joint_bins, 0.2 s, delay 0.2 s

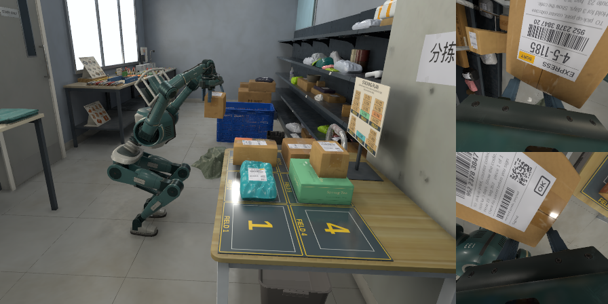R joints 153 13 -118 61 148 -115 2, 392 -107 989, -3 -3 -100, 67 -75 0, 53. L joints 141 15 -93 66 113 -106 -38, 461 76 986, 37 3 -93, -93 1 -37, 44. Torso joints 22. Base. Camera 624 -1939 1307, -5 94 -34, 100 6 3

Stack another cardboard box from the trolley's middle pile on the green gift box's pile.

128 128 128 128 128 128 128 110 128 128 128 128 128 128 128 101 128 130 123 128
